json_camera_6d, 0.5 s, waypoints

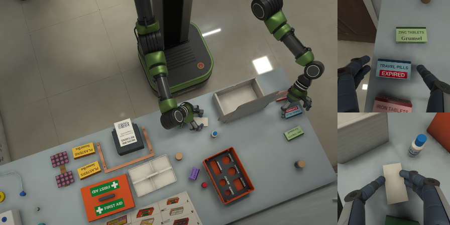R 148 39 1457, 56 35 75, -11 93 -34, 35, tips 0 -27 145, 12 20 145, -12 29 147. L 602 -7 1457, 21 67 71, -93 35 -5, 102, tips 0 60 146, 12 -59 147, -12 -59 147. Base. Camera 2238, 0 -27 -96
{"right": {"position": [0.148, 0.039, 1.457], "rotation": [0.818, -0.108, -0.565, -0.115, 0.932, -0.345], "gripper": 0.035, "thumb": [0.000, -0.027, 0.145], "index": [0.012, 0.020, 0.145], "middle": [-0.012, 0.029, 0.147]}, "left": {"position": [0.602, -0.007, 1.457], "rotation": [0.285, 0.653, -0.702, -0.934, 0.353, -0.051], "gripper": 0.102, "thumb": [0.000, 0.060, 0.146], "index": [0.012, -0.059, 0.147], "middle": [-0.012, -0.059, 0.147]}, "base": [0.000, 0.000, 0.000]}

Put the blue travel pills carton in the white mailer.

{"right": {"position": [0.147, 0.042, 1.461], "rotation": [0.822, -0.129, -0.555, -0.110, 0.920, -0.376], "gripper": 0.038, "thumb": [0.000, -0.029, 0.145], "index": [0.012, 0.022, 0.145], "middle": [-0.012, 0.032, 0.147]}, "left": {"position": [0.602, -0.003, 1.474], "rotation": [0.278, 0.656, -0.702, -0.938, 0.344, -0.049], "gripper": 0.102, "thumb": [0.000, 0.061, 0.145], "index": [0.012, -0.059, 0.147], "middle": [-0.012, -0.060, 0.146]}, "base": [0.000, 0.000, 0.000]}
